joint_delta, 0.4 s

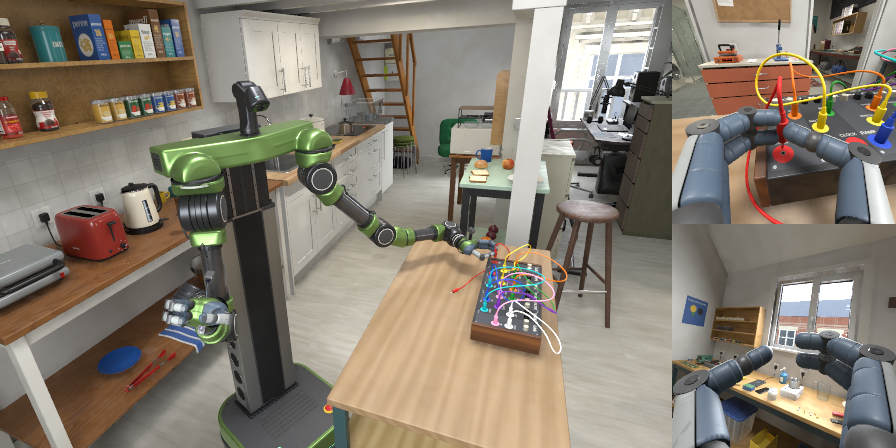R joints 39 2 140 56 -51 28, 510 -472 445, 69 -52 50, -68 -70 22, 22, tips 0 -20 130, 12 19 130, -12 19 131. L joints 68 36 49 82 -94 -8, 536 747 104, 97 22 -8, 22 -97 -11, 2, tips 0 8 125, 12 -11 130, -12 -11 130. Torso joints 529. Base. Camera 1151 -691 877, -68 62 -39, 69 72 -5

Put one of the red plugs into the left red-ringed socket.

R500500500500500500499t500500500i500501500m500500500 L500507468508502479498t500482487i500517489m500518488 B500500500
